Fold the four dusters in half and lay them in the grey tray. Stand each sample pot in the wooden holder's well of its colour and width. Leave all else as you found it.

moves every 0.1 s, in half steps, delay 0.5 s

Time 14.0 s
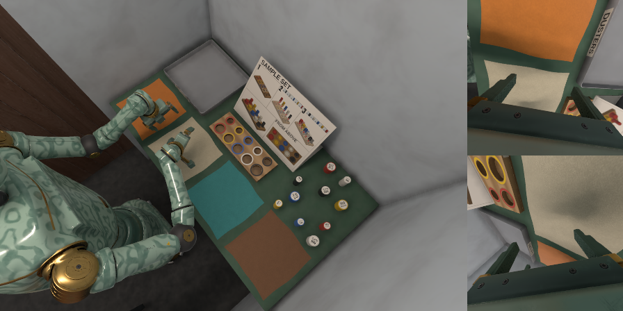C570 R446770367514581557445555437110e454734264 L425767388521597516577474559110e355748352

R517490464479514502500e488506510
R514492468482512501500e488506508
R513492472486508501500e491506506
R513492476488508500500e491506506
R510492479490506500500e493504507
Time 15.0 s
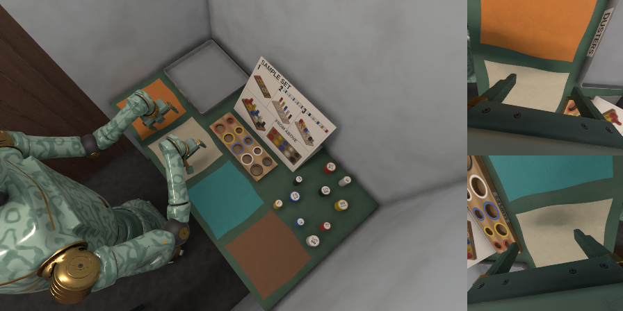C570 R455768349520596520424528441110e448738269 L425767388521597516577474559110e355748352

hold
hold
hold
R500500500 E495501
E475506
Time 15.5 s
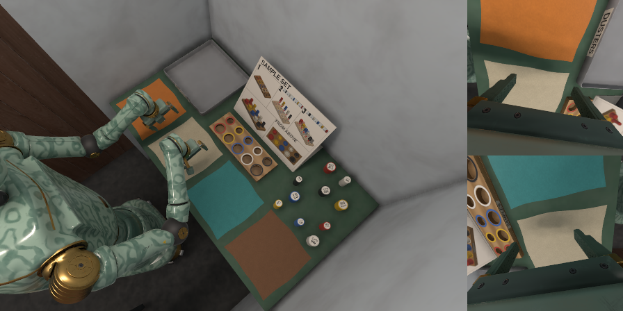C570 R456767347521597516423526441110e447738269 L425767388521597516577474559110e355748352

E444512
E410520
E383526
E368530
E369529
E386525
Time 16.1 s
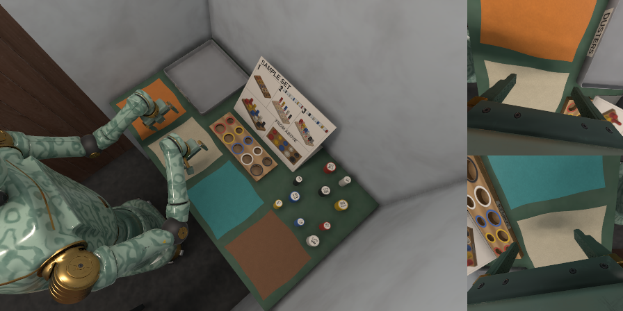C570 R456767347521597516423526441110e447738269 L425767388521597516577474559110e355748352

E417518
hold
hold
hold
hold
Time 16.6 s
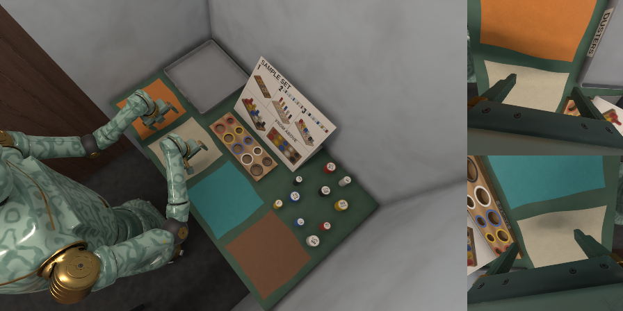C570 R456767347521597516423526441110e447738269 L425767388521597516577474559110e355748352

hold
hold
hold
R499508498498500504493 L502510496498500504493
R499520498495500507481 L503522492495500507481
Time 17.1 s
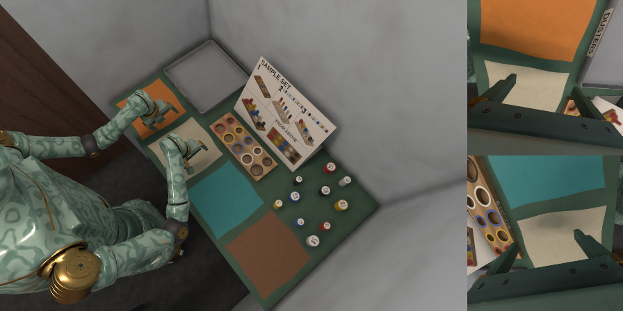C570 R456767347521597516423526441110e447738269 L425767388521597516577474559110e355748352

R500534497492500509500 L505532488492500509500
R500542497492500512488 L505540485491500514488
R499544496491500514500 L507544483491500514500
R499544496491500514488 L508544485491500514488
R499542496491500514500 L505544485489500512500
R499542496491502514493 L505542485489500512493
R500534497491502511500 L507536486491500511500
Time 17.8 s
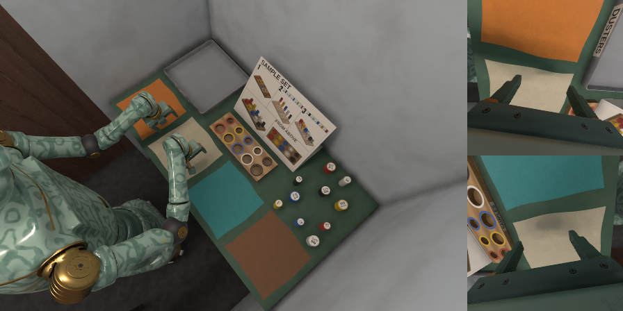C570 R456774347514598511422517440079e446739270 L426774386513599510578483560079e357747352

R499526498494500508500 L505526490494500508500
R499512498 L502512496
L500502497
hold
hold
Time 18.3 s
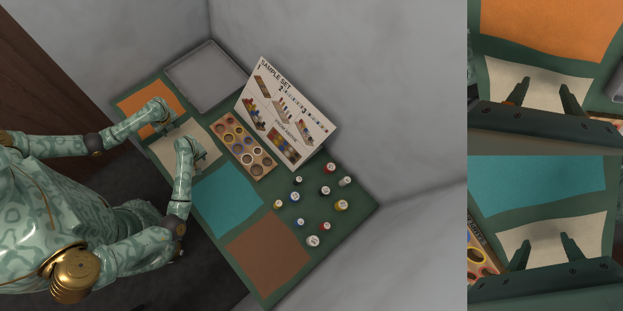C570 R456785346502600502420503440060e444739273 L428785382502600502579497561060e362743353

R500500500 L498500501
R500504500 L498504501
R500508500 L499508498
R499510498 L499508498
R499508498 L499508498
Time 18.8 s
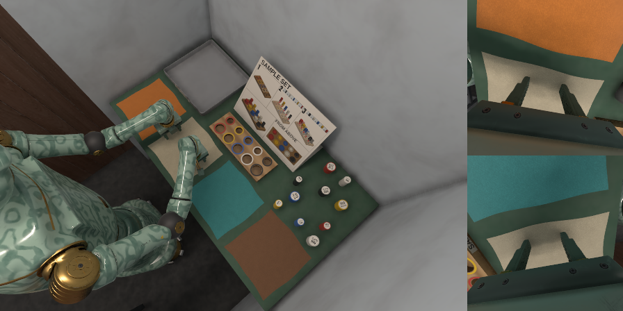C570 R456787346500600500421500439060e443739274 L428787381500600500579500561060e362743353

R499508498 L500510500
R499510498 L502510499
R500510500 L500508497
R500510500 L500508497
R499498498 L500498500
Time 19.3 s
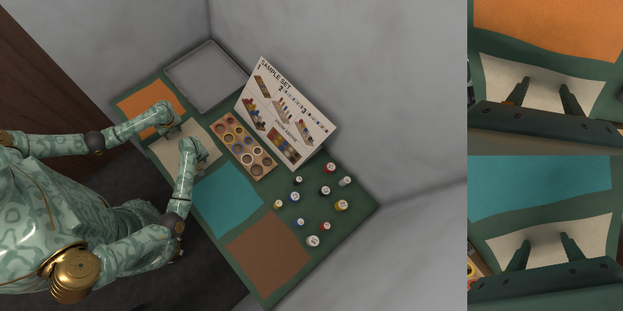C570 R456789346500600500420500439060e443739274 L428789381500600500579500561060e362743353

hold
R500500500 L500496500
hold
hold
hold
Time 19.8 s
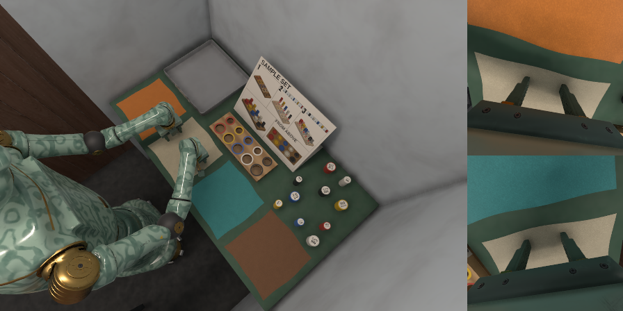C570 R456791346500600500420500439060e443739274 L428791381500600500579500561060e362743353

hold
L499502498
R498502501 L500504500
R498504501 L498506501
L500504500
L500506500
hold
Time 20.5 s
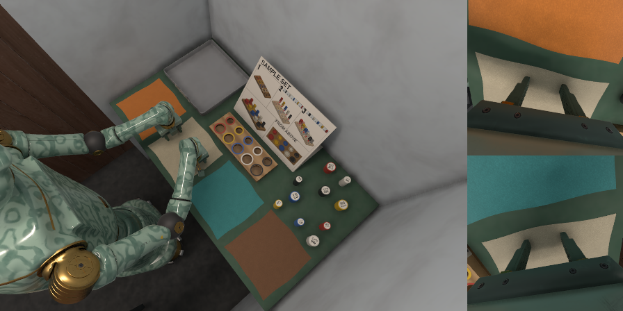C570 R456791346500600500420500439060e443739274 L428791381500600500579500561060e362743353

R500506500
hold
hold
hold
hold
R500504500498500501495 L497506500498500501496
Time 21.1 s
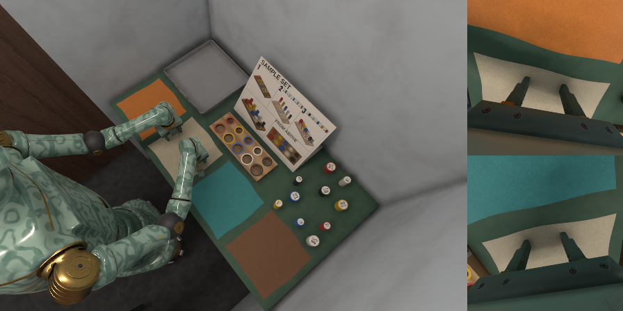C570 R456791346500600501420501439060e443739274 L428791381500600501580499561060e361743353

hold
R497506500 L497506500498500501497
hold
R497504500500500500495 L499506498500500500497
hold
R499506498 L499506498500498503497
L499504498500498503490
R499506498498500501495 L497504500500500500497
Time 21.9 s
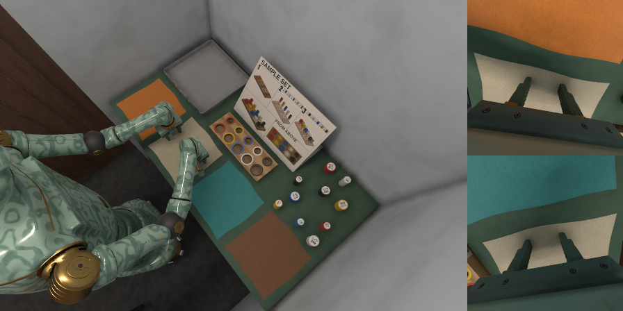C570 R456791346500600500420500439055e443739274 L428791381501600500580500560054e361743354

L497506500
R499504498500500500495 L497506500498500501495
hold
R499506498498500501497
R499506498498500501490
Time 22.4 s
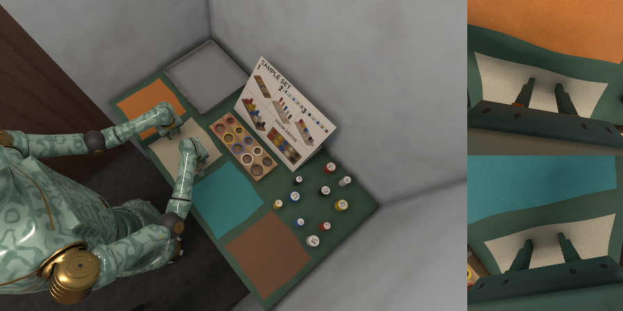C570 R456791346500600500420501439046e443739274 L428791381500600501579500561041e361743353

R499506498498500501497 L499506498501500502495
hold
L499506498498500501500
hold
hold
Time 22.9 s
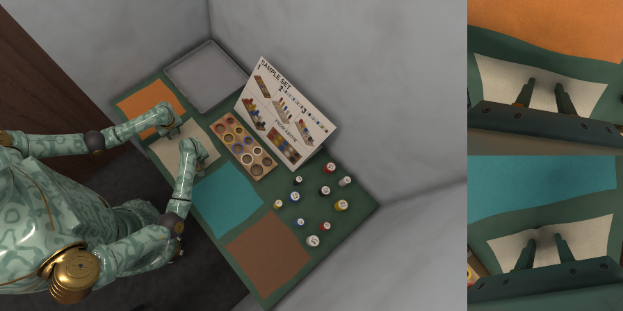C570 R456791346500600500420500439031e443739274 L428791381501600500579500561041e361743353

hold
hold
hold
hold
hold
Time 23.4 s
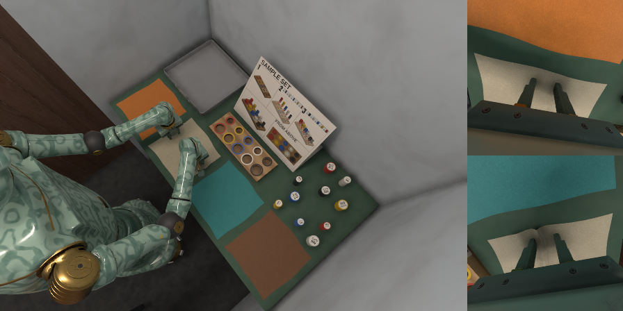C570 R456791346500600500420500439035e443739274 L428791381500600500580500561036e362743353

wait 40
R499504498500500500495 L499508498498500501495
L499506498
R500506500 L497506500500500500497
hold
R499506498498500501495 L497506500498500501497
hold
L499506498501500502497
R499506498
R499506498500500500494 L497506500498500501497
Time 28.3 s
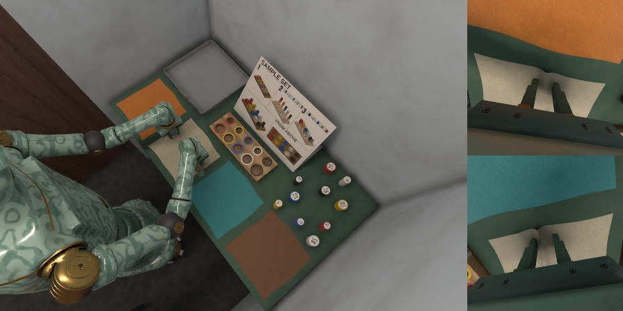C570 R456791346500600500420500440030e443739274 L428791381501600500580499561028e361743353

hold
L497506500498500501497
hold
R499506498498500501495 L496506498501500502497
hold
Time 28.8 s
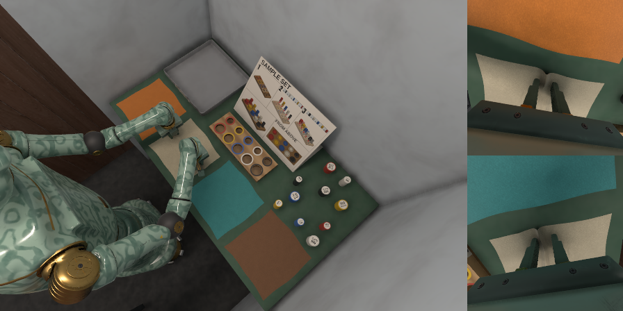C570 R456791346500600500420500440020e443739274 L428791381500600501580499560022e362743353

L497508500498500501497
hold
R499504498500498500495 L497506500500498500496
R499506498
R499506498498500501497 L497506500500500503500
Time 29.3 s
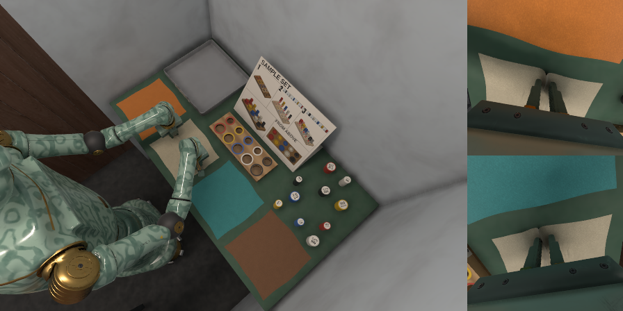C570 R456791346500600500420500440015e443739274 L428791381501600501580499560016e361743353

hold
R499506498500500500497 L497506500500500500497
L497506500500500500500
L497506500500500503495
hold
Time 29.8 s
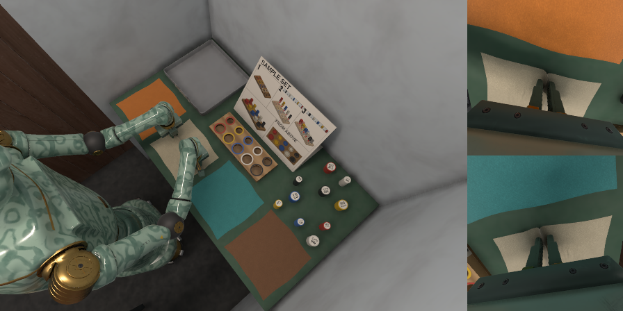C570 R456791346500600501421501439006e443739274 L428791381501600500579499561011e362743353

L497508500500500500500
L497506500
hold
hold
hold
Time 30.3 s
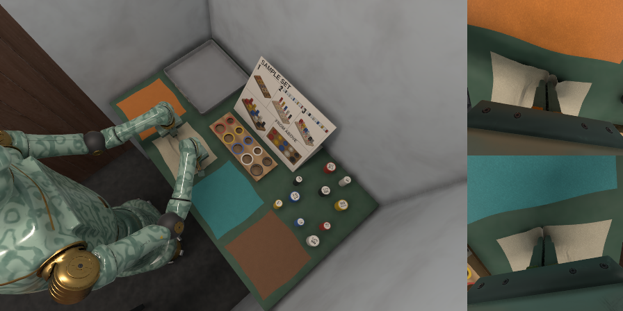C570 R456791346500600501421501439002e443739274 L428791381500600500579500561002e362743353

hold
R499502498 L497502500
R499496498 L497496500
R499488498499500498500 L498488501503500500500
R500480497500500497500 L498480501
R502474499 L500474500502500499500
R502470499502500496500 L500470500503500497500
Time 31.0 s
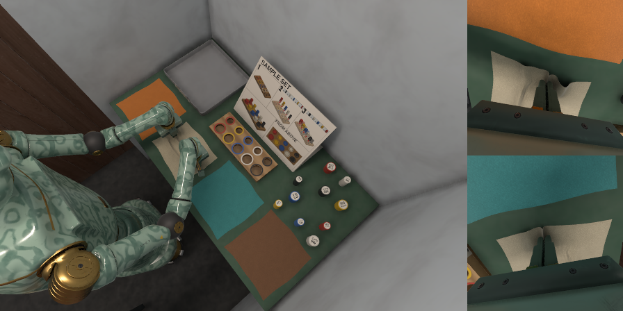C570 R456791346500600501421500439002e443739274 L428791381501600500579500561002e361743353

R502468499 L500468500503500497500
R502468499502500496500 L500466500503500497500
R501466502505500493500 L501464502506500495500
R501466502506500492500 L503466503506500492500
R501466502508500491500 L503466503508500491500
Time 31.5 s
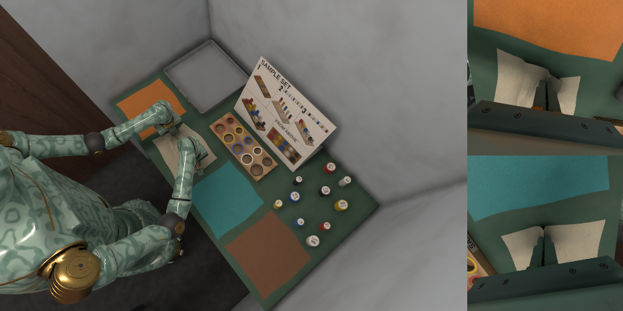C570 R456785346502600501421502439002e444739273 L429786381502600502579497561002e362744352

R504468502508500488500 L503466503509500489500e490508498
R504468502508500488500 L504468502511500488500
R505466503509500486500 L504466505511500488500
R505466503509500486500 L504466505511500488500
R505466503508500488500 L504466505511500488500
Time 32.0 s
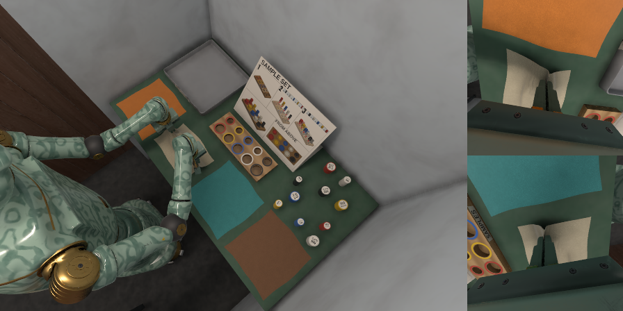C570 R457776346508599506421510440002e446738271 L429777382508599506579490561002e362745349

R505466503508500488500 L504466505509500489500
R504464505509500486500 L504466505509500489500
R505466503509500486500 L505466503509500486500
R505466503509500489500 L505466503509500486500e489504509
R505470503508500491500 L504470505508500491500
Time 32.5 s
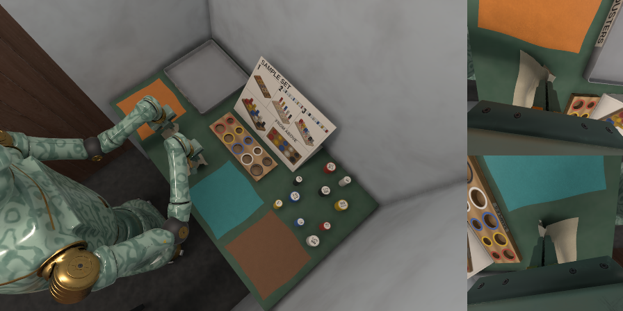C570 R458767347521597515423526441002e448737269 L430767383520596517577474559002e360747348

R503476503506500492500 L504476505506500492500
R501482502505500493500 L503482503506500495500
R501486502503500495500 L501486502505500496500
L500492500503500497500
R500498500
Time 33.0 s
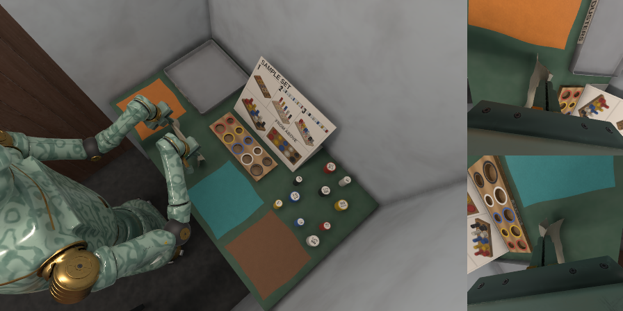C570 R460759348530593523426538444002e449736268 L432759384530593523573463557002e358747349

hold
hold
hold
hold
hold
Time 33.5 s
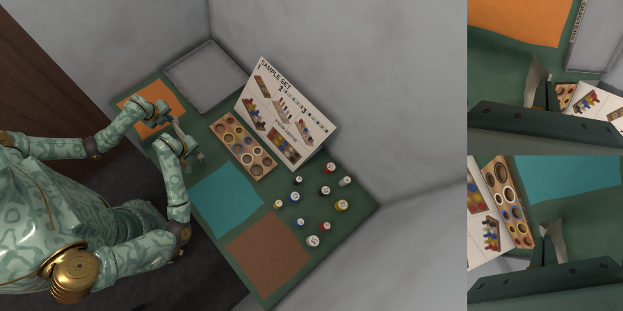C570 R460756349533591525428542445002e450736268 L432756384533591526572458555002e358747349

hold
hold
hold
hold
hold
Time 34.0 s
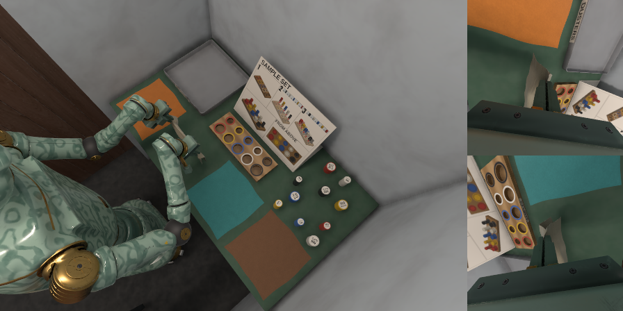C570 R460756349533591525428542445002e450736268 L432756384533591526572458555002e358747349

hold
hold
hold
hold
hold
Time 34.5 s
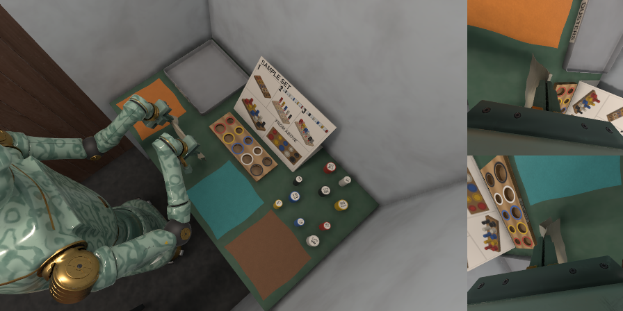C570 R460756349533591525428542445002e450736268 L432756384533591526572458555002e358747349

hold
hold
R495496507502500499500 L494496508503500497500
R489492518503500495500 L489492518503500495500
R481490530506500492500 L481490530506500492500
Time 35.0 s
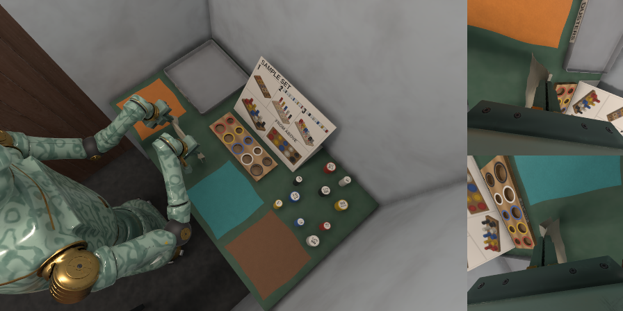C570 R460756349533591525428542445002e450736268 L432756384533591526572458555002e358747349

R478488538509500489500 L478488538508500491500
R476486542509500486500 L475486541509500489500e461510534
R474486544509500486500 L473486542509500486500
R474486544509500489500 L473486542509502486500
R475486541509500489500 L473484542509502489500
R475486541508500488500 L475484541509500489500
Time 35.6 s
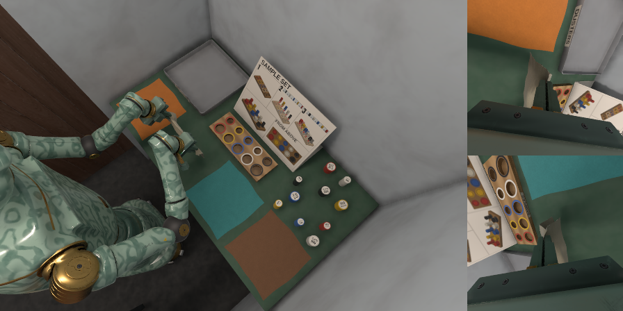C570 R456754356539587530431549447002e448735272 L428754391538587530569451553002e354749353

R476486540509500489500 L476486540508500488500
R481488533508498491500 L479488534508500491500
R486490523506498492500 L484490524505500493500
R494494511
R497498503 L497498503502500499500
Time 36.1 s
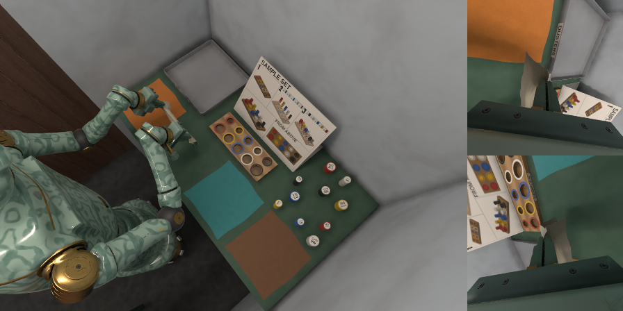C570 R450751366547581535436559451002e443733281 L422751401547581536564441549002e343751361

hold
hold
hold
hold
hold
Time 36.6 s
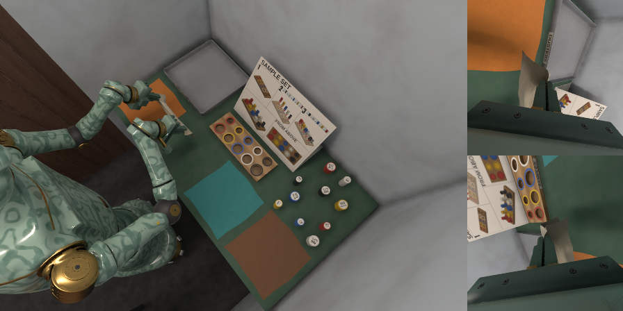C570 R447749372551577539439564453002e441732285 L419749407551577539561436546002e338751363

B502501500
B505501500
B507502501
B509503501
B511504501
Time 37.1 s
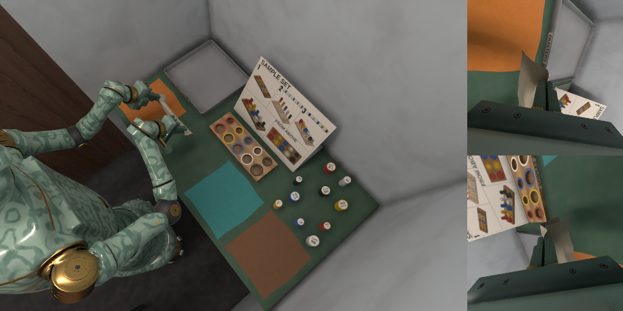C570 R447749372551577539439564453002e441732285 L419749407551577539561436546002e338751363

B514504501
B516505501
B518506501
L500500500 B519506501
B521506502
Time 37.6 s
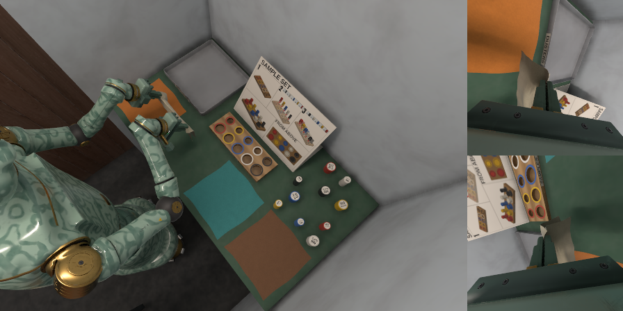C570 R449749376551577539440564453002e443732289 L421749411551577539561436546002e340751367

B522507502
B524508502
B525508502
B526508502
B527509502
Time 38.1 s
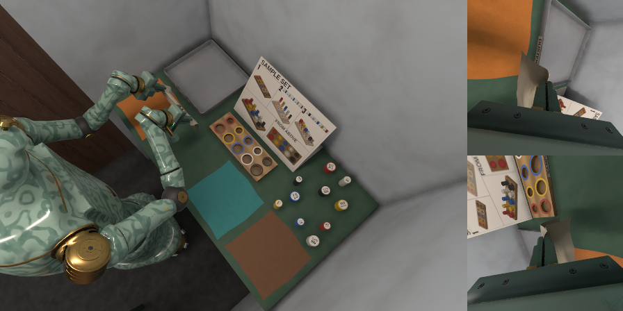C570 R454749386551577540440564453002e448732298 L426749421551577539561436547002e344751376

B528509502
B528509502
B528509502
B528509502
B528509503
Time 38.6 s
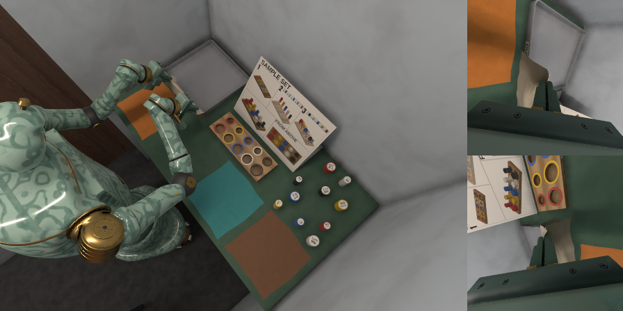C570 R459749398550577540440564452002e455732311 L431749433551577540560436547002e350751388

B528509503
B527508502
B526508502
B525508502
B524508502
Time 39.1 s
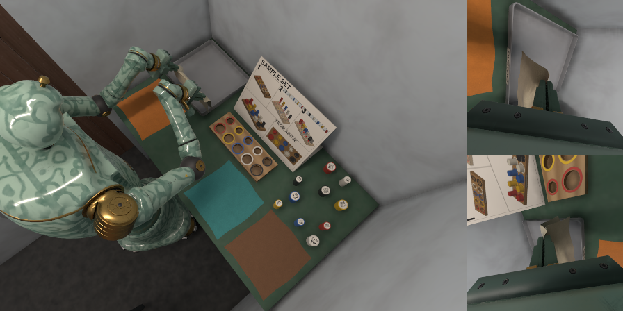C570 R466749414550577540441564452002e462732326 L438749449550577540560436548002e357751402

B523507501
B522507501
B520506502
B518506502
B516505501
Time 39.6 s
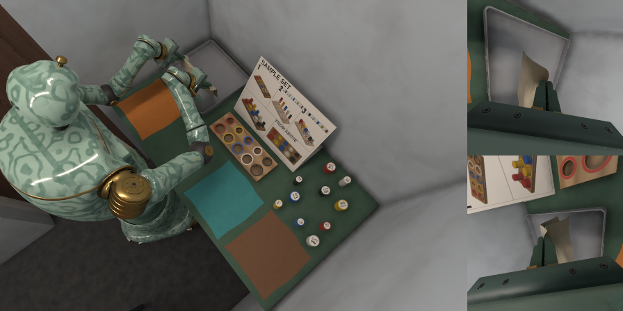C570 R472749427550577541441564451002e469732339 L443749461550577541560436548002e363751415

B514504501
B512504501
B510503501
B507502500
B505502500
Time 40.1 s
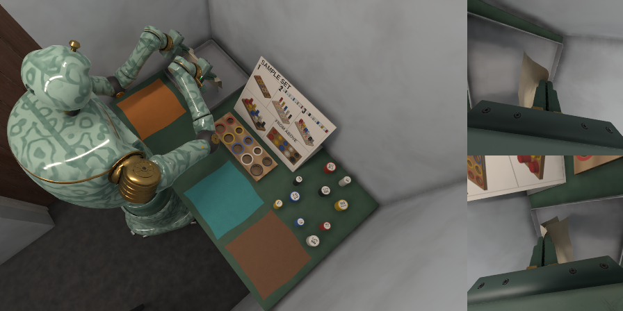C570 R476749437550577541441564451002e474732350 L447749471550577541559436548002e368751425

hold
hold
hold
hold
hold
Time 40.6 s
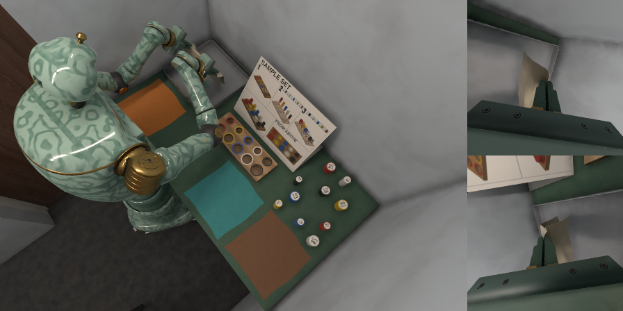C570 R479749441549577541441564451002e476732354 L450749476550577541559436549002e370751429

hold
hold
hold
hold
hold
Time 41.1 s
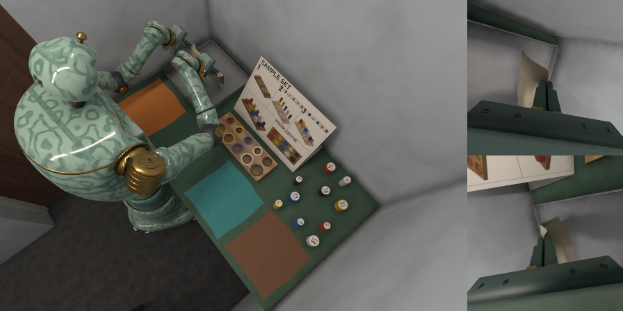C570 R479749441549577541441564451002e476732354 L449749476550577541559436549002e370751429

hold
R501498502 L501498502
R505498503 L505498503
R508498507 L509498508502500499500
R510498510502500499500 L512500511
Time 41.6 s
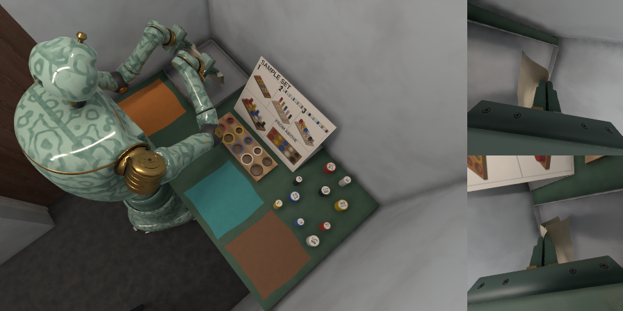C570 R479749441549577541441564451002e476732354 L449749476550577541559436549002e370751429

R513498513503502497500 L514500514
R516500513 L515498516502502499500
R518500516 L519496518502502496500
R521498516502500499500 L521498519
R522498518502502496500 L522498521503500497500
R524498517502502496500 L522498518503502497500
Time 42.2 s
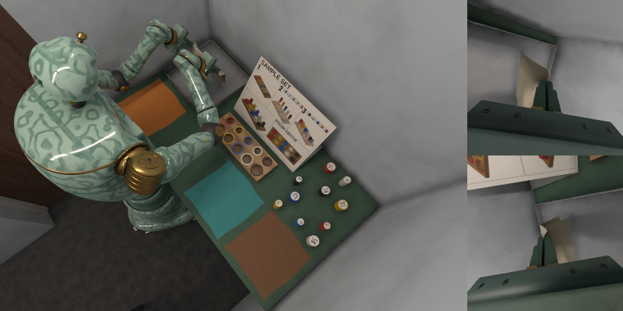C570 R481749444551576542441565452002e477730355 L453749479550576541559435548002e371750431

R522498518503502497500 L522498518503502497500
R521498516 L521498519
R521500516503502497500 L521500519502500496500
R521500516 L522498518502502496500
R521500516502500496500 L521500519503502497500
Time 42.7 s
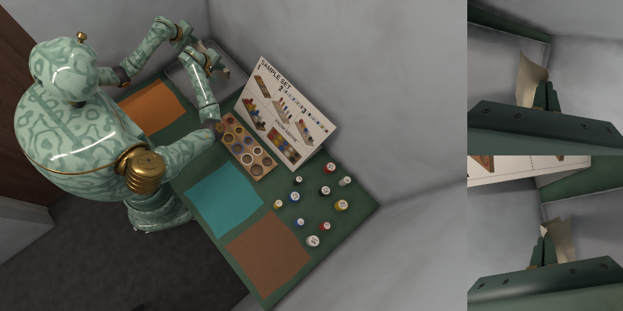C570 R487749449552574542442567453002e478726358 L458749483552575542558433546002e374747434

R521498516 L521498519
R521498516502502499500 L519500518503500497500
R520500515503502497500 L519498518
R520500515502502496500 L519500518502500496500
R523500515 L521500516
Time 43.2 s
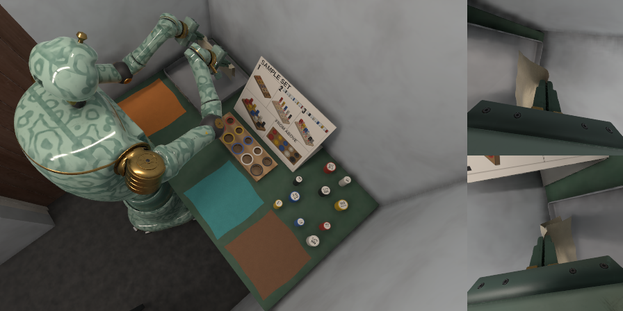C570 R492749454554572542443569455002e478723360 L464749489554573542557431545002e377743437

R524504517 L521504516502502499500
R524510517 L524508517
R525512515 L524512517
R523516515 L521516516
R517518512 L516518513
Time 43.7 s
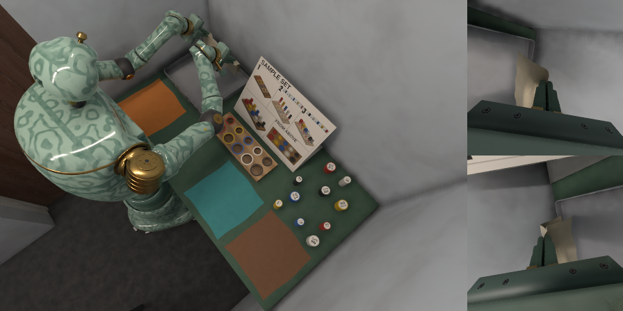C570 R499749459556571543444571457002e477719363 L471750494556571543556429543002e381740439

R512520506 L510518510
R503520500 L501520502
R496522495498500501500 L495522497498500501500e491504502
R490524490 L488524492e487510500
R486526489500500503500 L484524490498500501500e486514496
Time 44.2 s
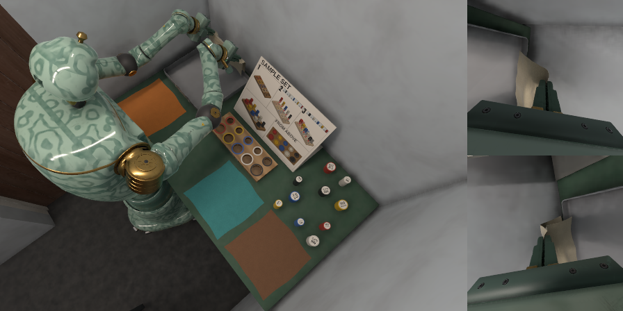C570 R504753463556571543444571457002e475716366 L476753498556571543557429543002e385736440

R483528485 L481526487500498503500e484518493
R483526485498502501500 L481526487500498503500
R483526485497502503500 L481526487498500501500
R483524485497500503500 L483524488497500503500
R486522486 L483522488
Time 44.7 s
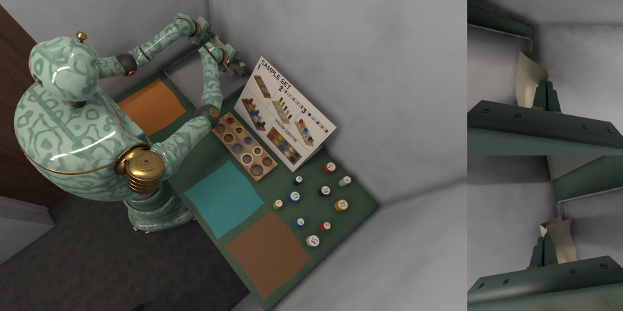C570 R503760462555572542443570456002e474718366 L475760497556572542557430543002e383738440

R486522486497500503500 L484522487500500503500
R483520485 L483522488498500504500
R481522487497500503500 L483520488
R483522485497500503500e502510493 L481520487498500504500
R483520485 L480520485
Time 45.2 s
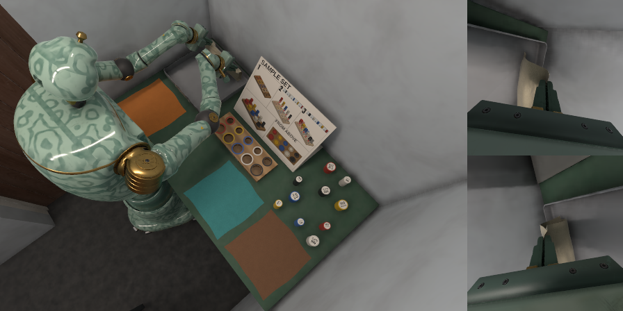C570 R498767458554574541441568455002e473723363 L470767493554574541558432545002e378742438

R482520484500502503500 L481520487498500501500
R482520484498500504500 L481520487497500503500
R482520484497500503500 L480520485
R482520484497500503500 L480520485498500504500
R480520485497500503500 L481520487
